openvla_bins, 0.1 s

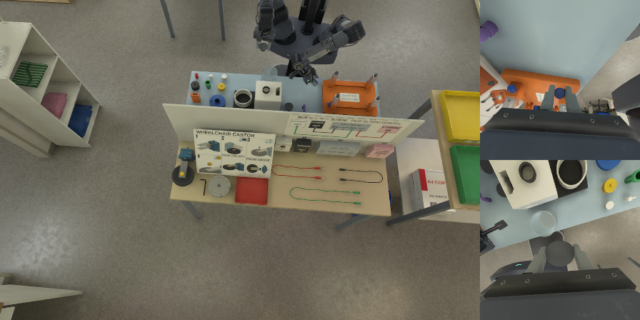R 132 -640 1623, 2 36 93, -96 -26 12, 52. L 462 -480 1771, 61 33 72, 2 -92 40, 20. Base. Camera 1570, -1 -36 -93

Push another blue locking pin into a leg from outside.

128 128 128 128 128 128 98 135 126 133 129 133 129 1 128 128 128
